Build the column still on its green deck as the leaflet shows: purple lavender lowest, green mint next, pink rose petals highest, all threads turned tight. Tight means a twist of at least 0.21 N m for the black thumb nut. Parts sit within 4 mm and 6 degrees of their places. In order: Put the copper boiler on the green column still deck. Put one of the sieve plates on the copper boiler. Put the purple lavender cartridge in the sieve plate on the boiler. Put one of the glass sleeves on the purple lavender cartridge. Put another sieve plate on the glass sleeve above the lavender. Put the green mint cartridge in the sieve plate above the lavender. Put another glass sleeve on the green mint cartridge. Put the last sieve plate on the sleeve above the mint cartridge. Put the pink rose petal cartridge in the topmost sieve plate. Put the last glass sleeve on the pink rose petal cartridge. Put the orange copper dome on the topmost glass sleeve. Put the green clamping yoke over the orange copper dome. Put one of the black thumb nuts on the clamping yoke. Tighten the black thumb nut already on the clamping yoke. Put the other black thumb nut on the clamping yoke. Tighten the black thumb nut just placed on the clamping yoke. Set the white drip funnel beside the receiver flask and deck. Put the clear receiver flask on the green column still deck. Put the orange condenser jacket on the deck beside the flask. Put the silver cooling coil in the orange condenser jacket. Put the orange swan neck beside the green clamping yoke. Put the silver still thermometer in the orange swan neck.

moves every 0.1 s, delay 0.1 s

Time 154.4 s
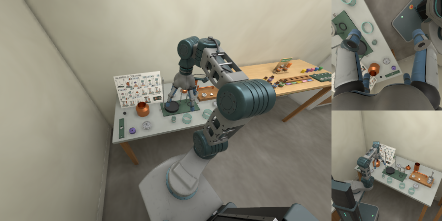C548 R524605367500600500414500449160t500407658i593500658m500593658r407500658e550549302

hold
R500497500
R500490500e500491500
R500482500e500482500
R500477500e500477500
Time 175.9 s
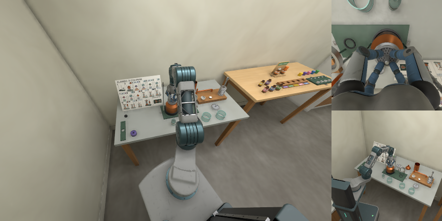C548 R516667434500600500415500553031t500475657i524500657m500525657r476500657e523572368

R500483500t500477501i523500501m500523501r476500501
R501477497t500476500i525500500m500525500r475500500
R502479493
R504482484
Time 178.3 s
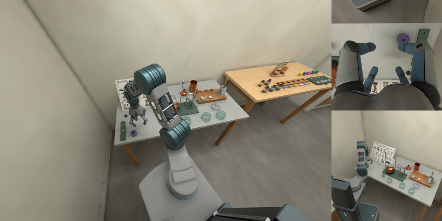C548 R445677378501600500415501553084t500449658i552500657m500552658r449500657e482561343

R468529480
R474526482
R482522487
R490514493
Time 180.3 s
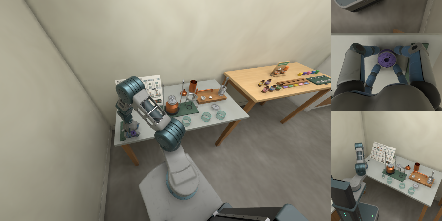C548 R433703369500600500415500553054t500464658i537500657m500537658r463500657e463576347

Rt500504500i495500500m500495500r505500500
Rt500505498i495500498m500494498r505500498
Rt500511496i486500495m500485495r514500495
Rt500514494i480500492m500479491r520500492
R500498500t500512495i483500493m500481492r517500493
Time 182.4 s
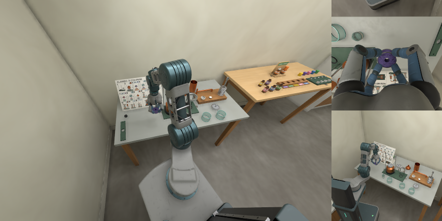C548 R484658396500600500415500553043t500470657i531500657m500532657r469500657e510554341

R548483520
R547484523
R544488529
R539493535
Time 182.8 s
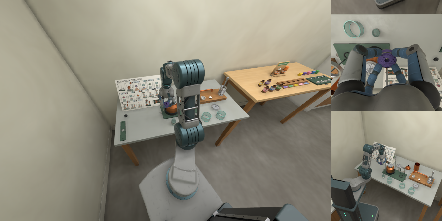C548 R505650405500600499415500553043t500470657i531500657m500532657r469500657e522554342

R528501543
R515508548
R503514546
R495518539
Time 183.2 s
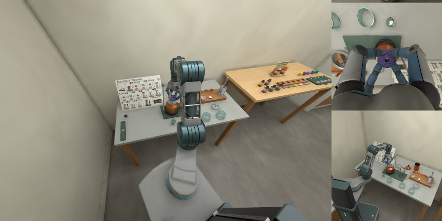C548 R517650422500600499415500553043t500470657i531500657m500532657r469500657e525561355

R494518525
R495516512
R497509505
hold
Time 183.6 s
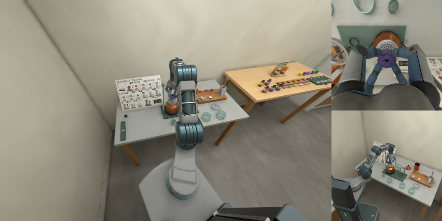C548 R516658434500600499415501553043t500470657i531500657m500532657r469500657e523570366

R499500500501500500500
hold
hold
hold
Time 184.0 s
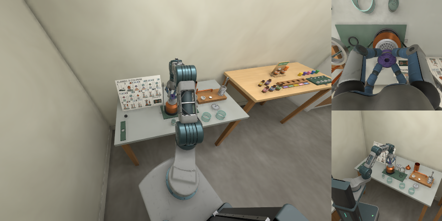C548 R516658434500600500415500553043t500470657i531500657m500532657r469500657e523570366

R500502499
R500504499
R500505499
R500505500
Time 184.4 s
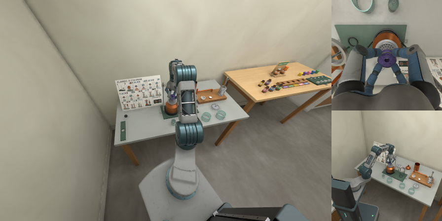C548 R516659434500600500415500553043t500470657i531500657m500532657r469500657e523570366

R500505500
R500505500
R500505500
R500505500
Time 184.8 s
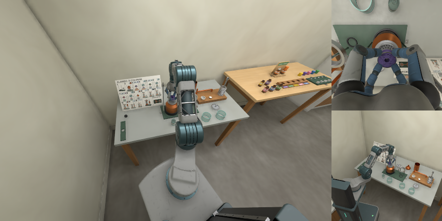C548 R516662434500600500415500553043t500470657i531500657m500532657r469500657e523571367

R500506500
R500506500
R500505499
R500505499
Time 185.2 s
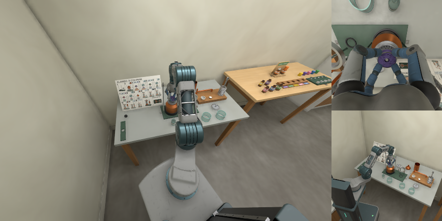C548 R516664434500600500415500553043t500470657i531500657m500532657r469500657e523571367

R500505500
R500505500
R500505500
R500506500
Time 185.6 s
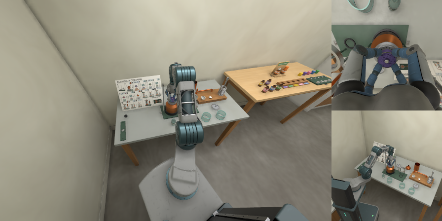C548 R516666434500600500415500553043t500470657i531500657m500532657r469500657e523572368

R500506500
R500505500
hold
hold
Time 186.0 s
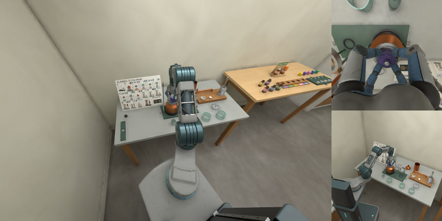C548 R516668434500600500415500553043t500470657i531500657m500531657r469500657e522573369

Rt500505498i492500497m500491496r508500497
R500500500t500500501i500500501m500500501r500500501
Rt500498500i502500500m500502500r498500500
Rt500496500i504500500m500504500r496500500
Rt500489500i510500500m500510500r490500500
Ri510500500m500510500r490500500
Ri506500500m500506500r493500500
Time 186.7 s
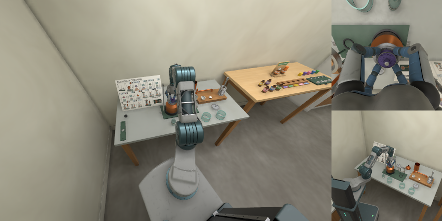C548 R516668434500600500415500553058t500462658i538500657m500539657r462500657e523573369

Rr497500500
R500498500t500495500i506500500m500505500r494500500
R500491500t500483500i517500500m500517500r483500500
R500484498t500478500i523500500m500522500r478500500
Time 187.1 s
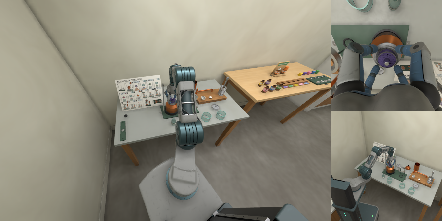C548 R516668434500600500415500553071t500455658i545500657m500545657r455500657e523573369

R502481488i518500500
R505482478r490500500
R510484466
R515488458
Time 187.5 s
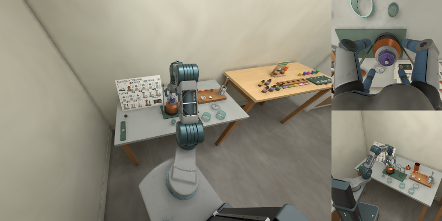C548 R518659425500600500415500553111t500435658i565500657m500565657r435500657e525564359

R522497457
R527508461
R532518467
R534525473
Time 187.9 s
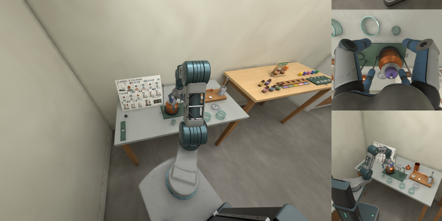C548 R527661410500600501415500553111t500435658i565500657m500565657r435500657e530557350

R534530478
R533533481e522507505
R529535485
R525535488
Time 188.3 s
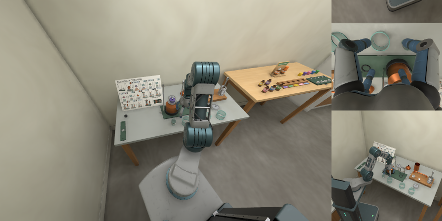C548 R542674401500600500415500553111t500435658i565500657m500565657r435500657e538558349

R515530492
R507522496
R503512498
hold
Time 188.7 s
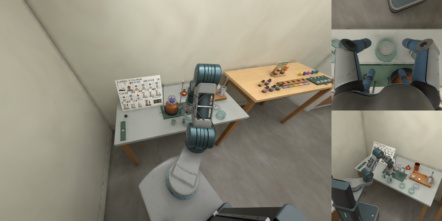C548 R547685398500600500415500553111t500435658i565500657m500565657r435500657e543562354

hold
hold
R499514500t500504500i495500500m500495500r505500500
R500527500
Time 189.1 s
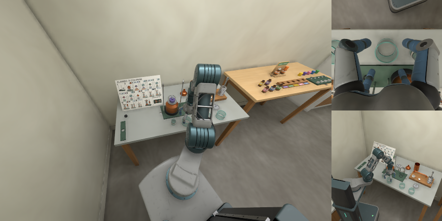C548 R548686398500600500415500553111t500435658i565500657m500565657r435500657e544563355

R500530501t500504500i495500500m500495500r505500500
R500525500t500503500i495500500m500495500r505500500
R500514500t500510499i484500499m500485499r515500499
Rt500504500i494500500m500494500r506500500
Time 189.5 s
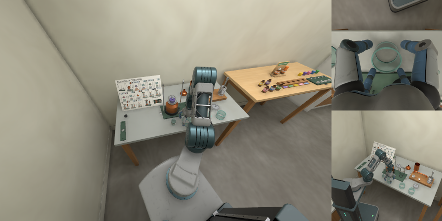C548 R548698398500600499415500553095t500442658i556500657m500556657r444500657e544570363

R500500500t500499500i503500500m500503500r497500500
hold
hold
Rt500506500i493500500m500493500r507500500
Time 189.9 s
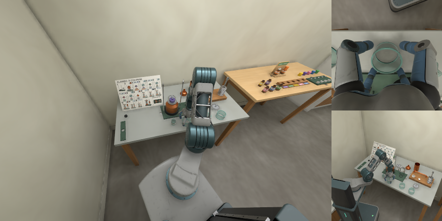C548 R548698398500600500415500553097t500441658i558500657m500557657r442500657e544570363

Rt500512500i488500500m500488500r512500500
Rt500512500i488500500m500488500r512500500
Rt500504499i494500499m500494499r506500499
Rt500513497i479500495m500479495r521500495
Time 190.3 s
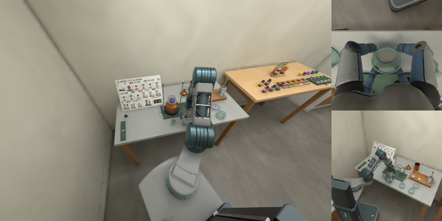C548 R548698398500600500415500553077t500452657i548500657m500547657r452500657e544570363

Rt500522493i466500488m500466488r534500488
R500498500t500525492i462500486m500463486r538500486
R499487500t500523493i465500487m500465487r535500487
R498474501t500521494i467500488m500467488r533500488
R493462504t500519494i469500489m500469489r531500489
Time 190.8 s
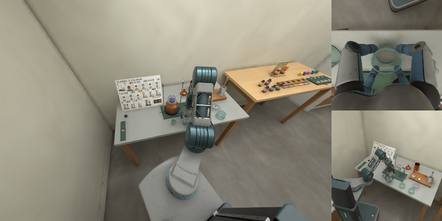C548 R547695398500600500415500553072t500454656i546500657m500545657r454500657e544569361

R488455507t500519495i470500490m500470490r530500490
R482453509t500518495i471500490m500471490r529500490
R478455511i471500491r529500491
R475457513m500472491r528500491
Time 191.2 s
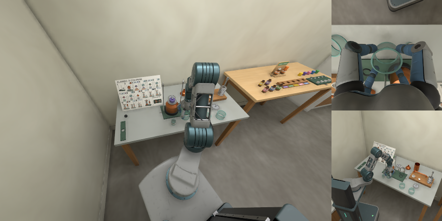C548 R541676401500600500415500553073t500454656i546500657m500546657r454500657e540560352

R474458515i472500491
R473460518t500517496
R472462521
R472466525
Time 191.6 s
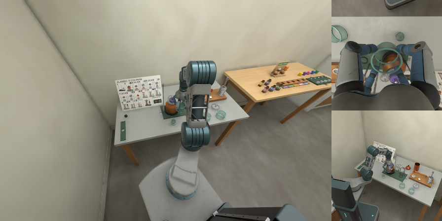C548 R529656409500600500415500553073t500454656i546500657m500546657r454500657e532556346

R472471530
R475482537
R479494542
R486505540
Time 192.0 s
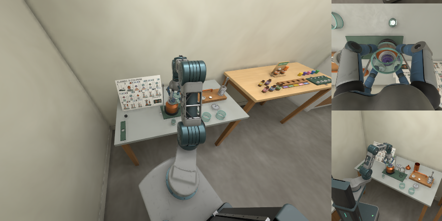C548 R519648422500600499415500553073t500454657i546500657m500546657r454500657e527558352

R491513533
R496517521
R499520510
R500521503
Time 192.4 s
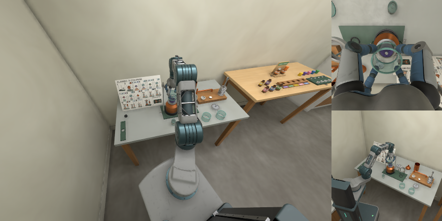C548 R516655434500600499415500553073t500454657i546500657m500546657r454500657e522569365

R500520500
R500512500
R500504499
hold
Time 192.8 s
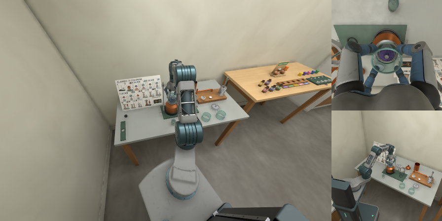C548 R516660434500600500415500553073t500454657i546500657m500546657r454500657e522570367

hold
R500500500
R500502501
R500503501
R500504500
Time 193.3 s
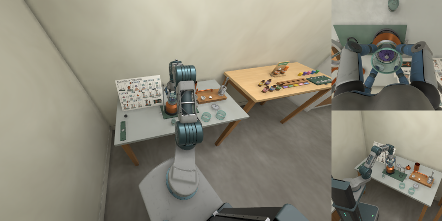C548 R516661434500600500415500553073t500454657i546500657m500546657r454500657e522570367

R500504500
R500504500
R500504500
R500504500
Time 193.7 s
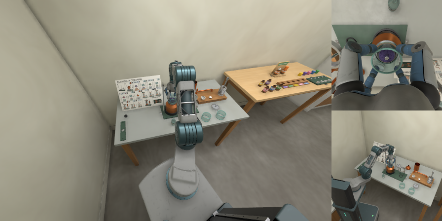C548 R516662434500600500415500553073t500454657i546500657m500546657r454500657e522571367

R500504500
hold
hold
Rt500513497i479499494m500479494r521499494
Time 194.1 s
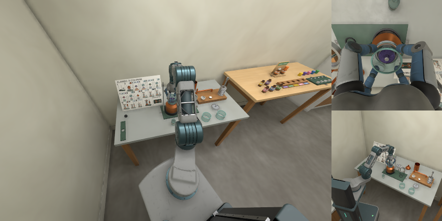C548 R516664434500600500415500553073t500454657i546500657m500545657r454500657e522571368

R500500499t500504500i493500499m500493499r507500499
Rt500499500i501500500m500501500r499500500
Rt500497500i503500500m500503500r497500500
Rt500495500i505500500m500505500r495500500
Rt500483500i517500500m500518500r483500500
hold
Rt500490500m500512500
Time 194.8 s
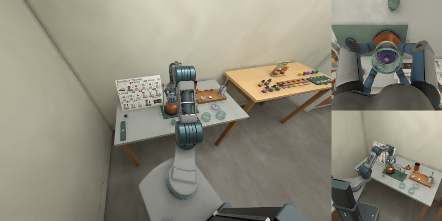C548 R516664434500600500415500553088t500446657i553500657m500553657r447500657e522571368

Rm500504500r496500500
R500498500t500507500i493500500m500493500r507500500
R500488500t500513500i487500500m500488500r512500500
R500478500t500513500m500488500r512500500
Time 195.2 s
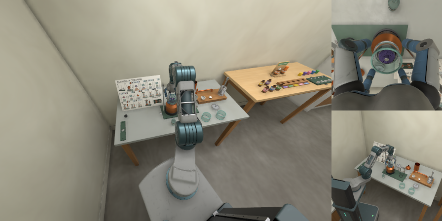C548 R516664434500600500415500553107t500437657i563500657m500563658r437500657e522571367

R502475499500498500500t500512500i488500500m500488500r512500500
R505475497500495500500t500512500i488500500m500488500r512500500
R510469494500485500500t500512500i488500500m500488500r512500500
R514461490500474500500t500511500i488500500m500488500r512500500
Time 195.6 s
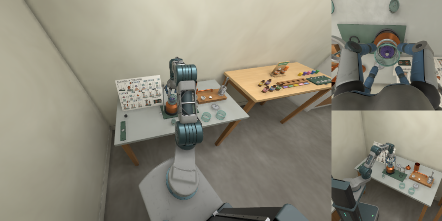C548 R517652433500600500412500547071t500456657i546500657m500546658r454500658e524566363

R514455488500467500500t500510500i488500500m500488500r512500500
R511452487500465500500t500507498i488500497m500488497r512500497
R504451488499464500500t500503500i496500500m500496500r504500500
R497450489499463500500t500508498i488500496m500487496r513500496
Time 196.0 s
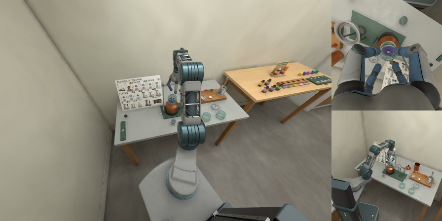C548 R522635429500600501400500507048t500467657i534500657m500534657r466500657e527562357

R489451490499463499500t500516494i476500490m500476489r524500489
R482453491500464499500t500502500i496500499m500496499r504500499
R473457493500465500500t500492503i510500504m500510504r490500504
R468463495499465500500r484500507
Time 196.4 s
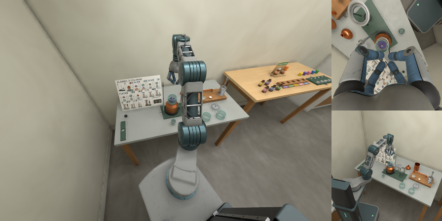C548 R518614424500600501411500454019t500478653i517500651m500517651r484500651e527559353

R462472496499466500500
R461481497499468499500
R462495498499471500500
R465508499500475500500
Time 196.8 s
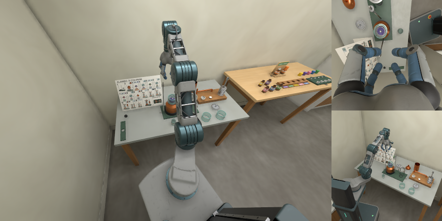C548 R503601422500600500444500417045t500467657i532500657m500532657r468500657e518561356

R475515500500480500500
R485515500500485500500
R494510500500491501500
hold
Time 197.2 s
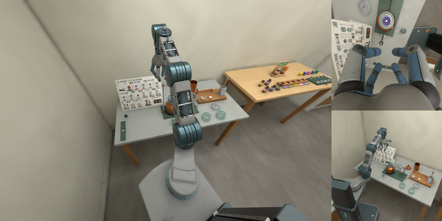C548 R492606422501600500473500404046t500467657i532500657m500532657r468500658e513562357

R500500500
hold
hold
hold
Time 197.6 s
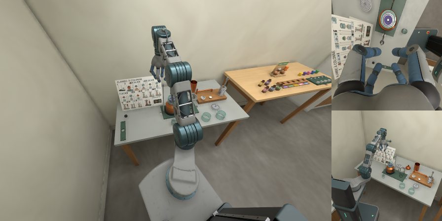C548 R492607422500600500476500403046t500467657i532500657m500532657r468500658e514562356

B503500499
B510500495
B520500489
B531499483
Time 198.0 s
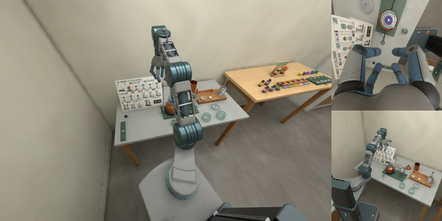C548 R492606422500600500475500403046t500467657i532500657m500532657r468500658e513562358

B541499478
B549499476
R500500501 B556499473
B561498469
